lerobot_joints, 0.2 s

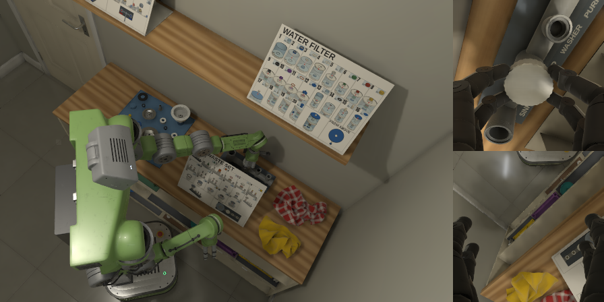R joints -12 -52 89 81 105 164 27, 362 -140 220, 0 0 -100, 0 100 0, 126, tips 18 -74 147, 18 74 147, -18 74 147, -18 -74 147. L joints 7 55 11 13 151 94 -144, 678 269 99, 0 1 -100, -33 -94 0, 42, tips 19 29 146, 18 -29 146, -18 -29 146, -18 30 146. Torso joints 810. Base. Camera 199 -472 1775, 19 43 -88, 97 -20 12
{"right_j1.pos": -11.5, "right_j2.pos": -51.7, "right_j3.pos": 89.1, "right_j4.pos": 80.8, "right_j5.pos": 105.4, "right_j6.pos": 164.3, "right_j7.pos": 26.9, "right_grip.pos": 100, "right_thumb_x.pos": 18.4, "right_thumb_y.pos": -73.8, "right_thumb_z.pos": 146.7, "right_index_x.pos": 18.4, "right_index_y.pos": 73.7, "right_index_z.pos": 146.7, "right_middle_x.pos": -18.4, "right_middle_y.pos": 73.7, "right_middle_z.pos": 146.7, "right_ring_x.pos": -18.4, "right_ring_y.pos": -73.7, "right_ring_z.pos": 146.7, "left_j1.pos": 6.6, "left_j2.pos": 55.4, "left_j3.pos": 10.8, "left_j4.pos": 12.8, "left_j5.pos": 151.3, "left_j6.pos": 94.4, "left_j7.pos": -144.5, "left_grip.pos": 33, "left_thumb_x.pos": 19.2, "left_thumb_y.pos": 28.8, "left_thumb_z.pos": 145.9, "left_index_x.pos": 18.4, "left_index_y.pos": -28.8, "left_index_z.pos": 146.1, "left_middle_x.pos": -18.4, "left_middle_y.pos": -29.1, "left_middle_z.pos": 145.9, "left_ring_x.pos": -18.4, "left_ring_y.pos": 30.0, "left_ring_z.pos": 146.1, "t1.pos": 810.0, "forward.pos": 0.0, "left.pos": 0.0, "turn_left.pos": 0.0}

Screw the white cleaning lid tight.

{"right_j1.pos": -11.5, "right_j2.pos": -51.7, "right_j3.pos": 89.1, "right_j4.pos": 80.8, "right_j5.pos": 105.4, "right_j6.pos": 164.3, "right_j7.pos": 26.9, "right_grip.pos": 100, "right_thumb_x.pos": 18.4, "right_thumb_y.pos": -73.8, "right_thumb_z.pos": 146.7, "right_index_x.pos": 18.4, "right_index_y.pos": 73.6, "right_index_z.pos": 146.7, "right_middle_x.pos": -18.4, "right_middle_y.pos": 73.6, "right_middle_z.pos": 146.7, "right_ring_x.pos": -18.4, "right_ring_y.pos": -73.6, "right_ring_z.pos": 146.7, "left_j1.pos": 6.6, "left_j2.pos": 56.1, "left_j3.pos": 11.4, "left_j4.pos": 10.6, "left_j5.pos": 151.9, "left_j6.pos": 93.2, "left_j7.pos": -159.9, "left_grip.pos": 21, "left_thumb_x.pos": 18.7, "left_thumb_y.pos": 13.0, "left_thumb_z.pos": 141.2, "left_index_x.pos": 18.4, "left_index_y.pos": -6.2, "left_index_z.pos": 139.1, "left_middle_x.pos": -18.4, "left_middle_y.pos": -6.5, "left_middle_z.pos": 139.1, "left_ring_x.pos": -18.4, "left_ring_y.pos": 7.6, "left_ring_z.pos": 139.6, "t1.pos": 810.0, "forward.pos": -0.1, "left.pos": 0.0, "turn_left.pos": 0.0}
